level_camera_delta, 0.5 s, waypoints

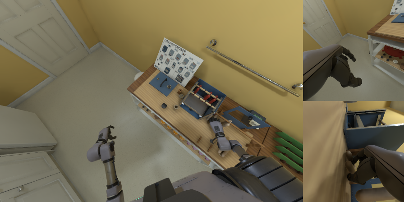R 556 902 168, 48 58 65, -57 -35 74, 12, tips 15 27 124, 22 66 126, 5 43 74, -11 40 66, -27 37 60. L -291 809 56, 25 96 11, 45 -1 -89, 36, tips 15 -11 124, 24 -81 126, 5 -43 74, -11 -40 66, -27 -38 59. Base. Camera 935, 0 93 36, 100 0 0

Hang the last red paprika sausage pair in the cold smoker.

R500500500500500500494t500507500i500500500m500500501r500500501l500500500 L500500500500500500499t500501500i500500500m500500499r500500499l500500500 B500500500
